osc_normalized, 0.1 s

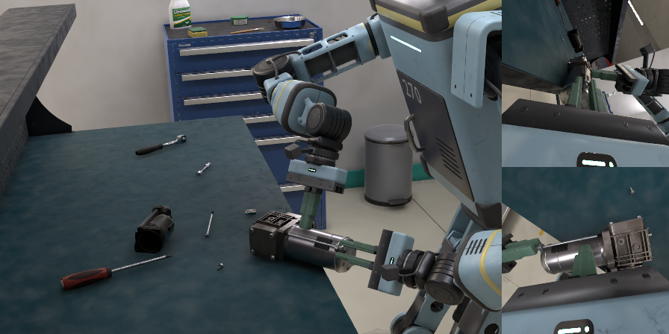R 373 83 86, 32 30 -90, 71 -70 2, 0. L 319 181 65, 71 -71 1, -38 -37 85, 14. Base. Camera 655 1385 697, -13 -93 -34, -99 15 -5

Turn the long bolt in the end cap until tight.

[0.000, 0.000, 0.000, 0.000, 0.000, 0.000, 1.00, 0.000, 0.002, 0.002, -0.013, 0.024, -0.008, 0.75, 0.000, 0.000, 0.000]
